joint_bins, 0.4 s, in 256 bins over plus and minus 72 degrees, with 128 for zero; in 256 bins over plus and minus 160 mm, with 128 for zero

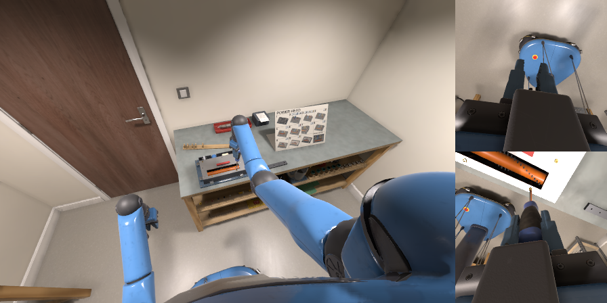R joints 2 41 59 -1 -100 -37, 665 -241 1056, 0 -1 -100, 57 -82 1, 30. L joints 3 -2 114 0 -112 -3, 414 235 1005, 0 0 -100, 0 -100 0, 22. Torso joints 844. Base. Head -16 49. Camera 105 -21 1767, 63 -18 -76, -28 -96 0

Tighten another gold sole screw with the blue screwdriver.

128 129 127 128 128 217 0 128 128 128 128 128 128 59 128 128 128 128 128 128
